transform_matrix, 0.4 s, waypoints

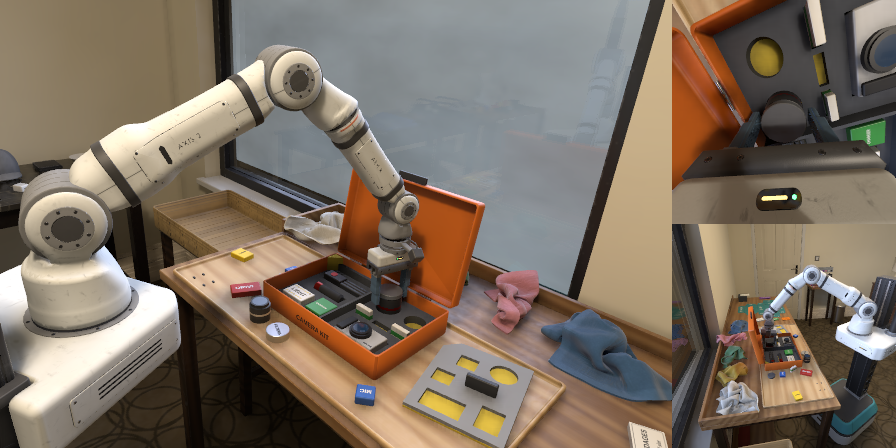R 539 -388 68, 0 -1 -100, -78 63 -1, 67. Camera -399 -601 645, 86 33 -39, 37 -93 5
matrix: -0.626 -0.780 0.003 0.539 -0.780 0.626 -0.009 -0.388 0.005 -0.008 -1.000 0.068; gripper: 0.067

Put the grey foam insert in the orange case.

matrix: -0.633 -0.774 -0.001 0.538 -0.774 0.633 0.002 -0.388 -0.001 0.002 -1.000 0.074; gripper: 0.074
